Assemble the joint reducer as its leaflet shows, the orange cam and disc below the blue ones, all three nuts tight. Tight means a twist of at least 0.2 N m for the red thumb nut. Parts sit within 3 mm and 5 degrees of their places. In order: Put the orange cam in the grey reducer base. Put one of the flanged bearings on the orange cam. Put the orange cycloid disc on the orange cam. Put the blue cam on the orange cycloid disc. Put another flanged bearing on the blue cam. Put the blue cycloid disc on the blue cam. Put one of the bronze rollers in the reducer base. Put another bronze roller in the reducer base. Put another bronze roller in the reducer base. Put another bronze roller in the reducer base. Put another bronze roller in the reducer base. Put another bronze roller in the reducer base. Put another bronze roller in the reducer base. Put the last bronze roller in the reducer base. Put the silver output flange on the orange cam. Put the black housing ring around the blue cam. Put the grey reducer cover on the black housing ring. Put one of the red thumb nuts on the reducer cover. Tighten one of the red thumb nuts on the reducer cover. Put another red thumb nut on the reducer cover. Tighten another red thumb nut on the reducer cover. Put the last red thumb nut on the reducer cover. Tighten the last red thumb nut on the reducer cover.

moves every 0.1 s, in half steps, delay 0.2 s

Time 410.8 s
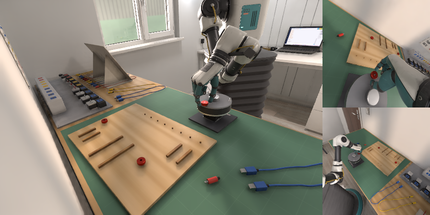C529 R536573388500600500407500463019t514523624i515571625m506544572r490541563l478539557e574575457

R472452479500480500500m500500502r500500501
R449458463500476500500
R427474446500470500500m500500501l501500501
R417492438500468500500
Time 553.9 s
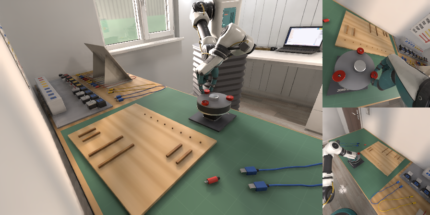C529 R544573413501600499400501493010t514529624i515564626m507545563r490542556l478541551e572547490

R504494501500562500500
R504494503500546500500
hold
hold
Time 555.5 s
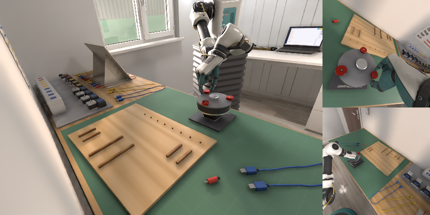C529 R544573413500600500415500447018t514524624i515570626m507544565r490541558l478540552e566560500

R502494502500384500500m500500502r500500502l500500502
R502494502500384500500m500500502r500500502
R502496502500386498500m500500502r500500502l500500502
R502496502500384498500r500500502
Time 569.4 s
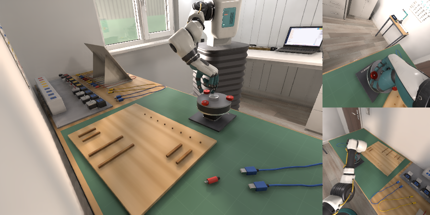C529 R544574412500600500597500476017t515524624i515569626m506543574r490540566l479539559e539540490

R503494505500476500500
hold
hold
hold
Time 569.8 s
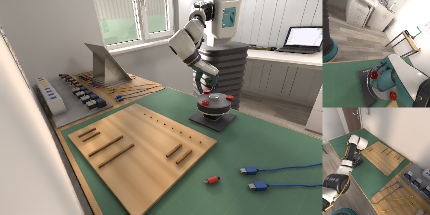C529 R544573412500600500600500497017t515524624i515569626m506543574r490540566l479539559e543531485

hold
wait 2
R503496505
hold
hold
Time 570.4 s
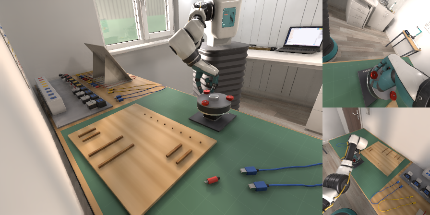C529 R544573412500600500600500496017t515524624i515569626m506543574r490540566l479539559e543531485

hold
R501496504500502500500t500505500i500494500
R501496504500506500500
R501496504500518500500i500494500
R501496504498530500500t500499500i500498499
R501496504498550500500t500508498i501490497m500500499r500500499
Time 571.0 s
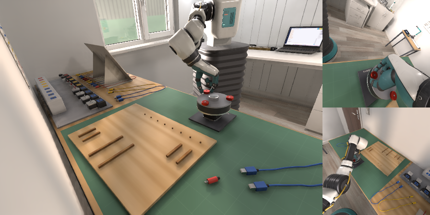C529 R544573413500600500600500493012t515528624i515566626m506543574r490540566l479539559e542534487

R501496504500568500500t502517495i503482494m500500497r500500497l501500498
R502496502500582500500t503523492i504476491
R502496502500586500500m500500497r500500497l501500497
R502496502498568500500m500500497r500500497
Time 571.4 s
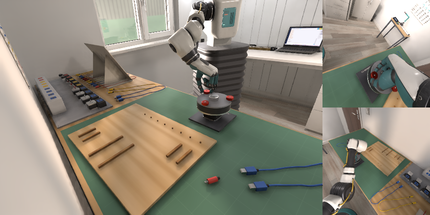C529 R544573413500600500586501449010t514529624i516564625m507543572r490540564l479539558e536548497

R502496502498546500500t504521493m500500497l501500497
R502496502500534500500m500500497r500500497
R502496502500530500500
R500496502500530500500t505521493m500500497r500501497l500500498
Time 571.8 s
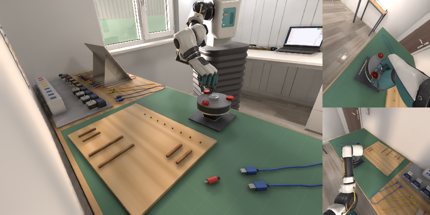C529 R544573413500600500561500420009t513529624i516564625m507543568r490540561l480539555e535555504

R500496502500532500500
R498496502500548502500m500500497l500501498
R498496502500568502500
R497496504500564502500t505521493i502478492m500501498r499501499l500501499
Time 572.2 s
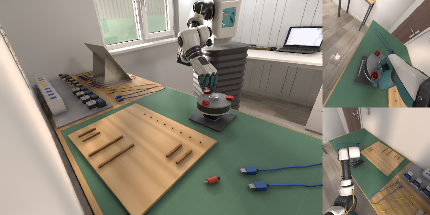C529 R544573413500600500538500408009t514529624i517563625m507543565r491541558l479539553e538559506

R501496504500548500500
R501496504502534500500
R501496504502530500500t507521493m500501499r500501499l500501499
R501496504502530502500
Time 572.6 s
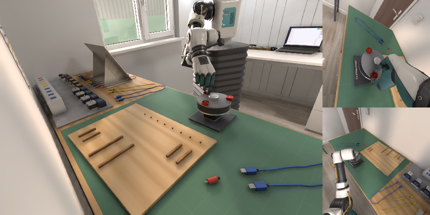C529 R544573413501600499505499400009t513530624i515563625m507544564r490541557l479540552e545563507

R502496502500494500500
hold
hold
hold
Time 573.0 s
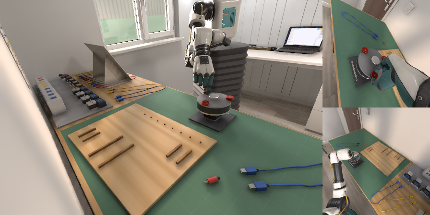C529 R544573412500600500498500400010t514529624i515563625m507545563r490542556l478541551e545563507

hold
R505496505500494502500t504516495i503485495r500501500
R505496505500486502500t501505499i500495499r500501500
R503496505502474500500t500499500i500501500r500499500
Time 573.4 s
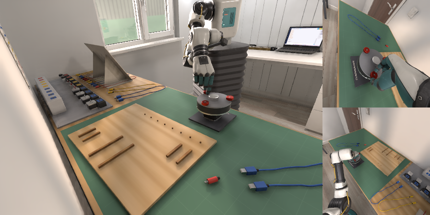C529 R544573412501600500500500400010t515529624i515563625m507545563r490542556l478541551e545563507

R504496503502466500500t500496500i500503500r500499500
R504496503500476500500t500495500i500503500
R502496502498490500500
hold
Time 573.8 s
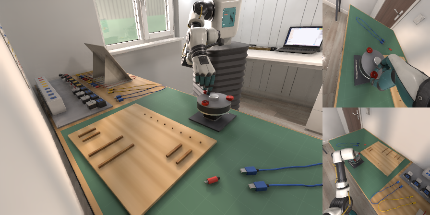C529 R544573413500600500519500402014t515527624i515567626m507545563r490542556l478541551e542561507

Ri500501500m500499505r500498502l500499503
Rm500498507r500499506
Rm500498507r500499506l500498506
Rm500500505
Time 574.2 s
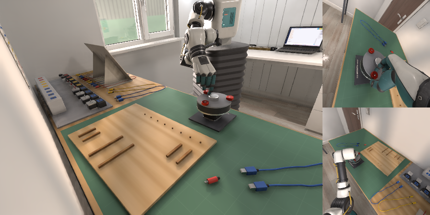C529 R544573413500600500521500402017t515524624i515568626m507544565r490541557l478541552e541561507

Rm499500505r500500502l500500503
Rm500500502r500500502l501500502
Rm500500502r500500502
R502496500r500500502l501500502
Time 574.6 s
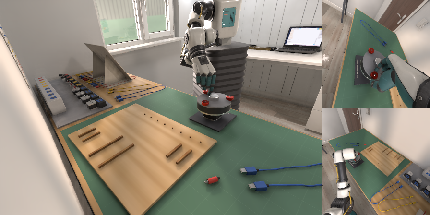C529 R544573413500600500521500402017t515524624i515569626m506543572r490540563l478539557e541561507

Rm500501502r500500502
Rl500500501
R502496502
hold
hold
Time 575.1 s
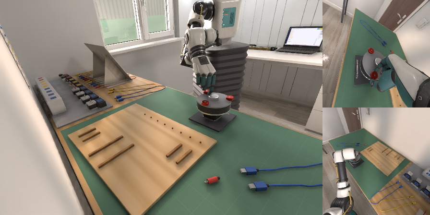C529 R544573412500600500520500402017t515524624i515569626m507544574r490540566l479539559e541561507

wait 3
Rt500504501i500494500
R501496504502500500500
Rt500504500i500493499
R502496502500502500500t500506500i500498500
R502496502500512500500i500498499
R501496504500526500500t501505498i501493498m500500499
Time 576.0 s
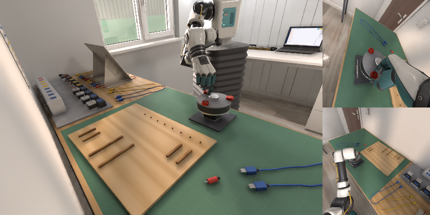C529 R544573413500600500519500402012t515528625i515565626m507544575r490540566l479539559e541561507

R502496502500532502500t502513496i503484495m500500497r500500498l500500498
R502496502500534502500t503520493i504476492r500500497
R502496502500532500500t503522493i504475491m500500497l501500497
R501496504500532500500m500500497r500500497
